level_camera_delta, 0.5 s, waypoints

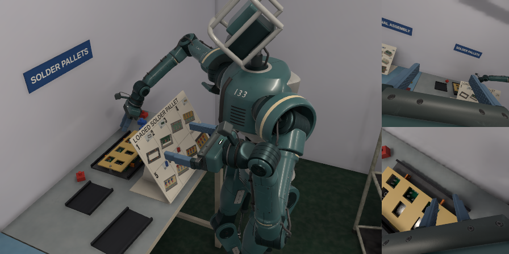R -354 960 1495, -48 86 -18, -34 1 94, 33. L -40 529 753, -87 7 49, 48 -10 87, 110. Base. Camera 1041, -2 55 84, 100 4 0

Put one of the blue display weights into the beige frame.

R500500501500500500500 L500499501500500500500 B454458401
